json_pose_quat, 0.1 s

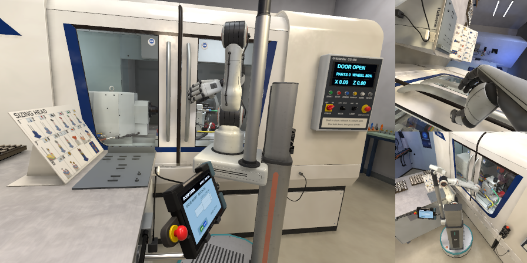R 341 -269 1221, 77 -40 -49, 46 89 -1, 65, tips 21 23 176, 30 110 178, 5 110 178, -18 111 172, -39 113 155. Base. Camera -107 943 1273, 33 -92 -20, -94 -34 4
{"arm": {"position": [0.341, -0.269, 1.221], "rotation": [0.491, 0.201, 0.839, -0.121], "gripper": 0.065, "thumb": [0.021, 0.023, 0.176], "index": [0.030, 0.110, 0.178], "middle": [0.005, 0.110, 0.178], "ring": [-0.018, 0.111, 0.172], "little": [-0.039, 0.113, 0.155]}, "base": [0.000, 0.000, 0.000]}

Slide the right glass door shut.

{"arm": {"position": [0.302, -0.280, 1.220], "rotation": [0.487, 0.202, 0.841, -0.120], "gripper": 0.066}}
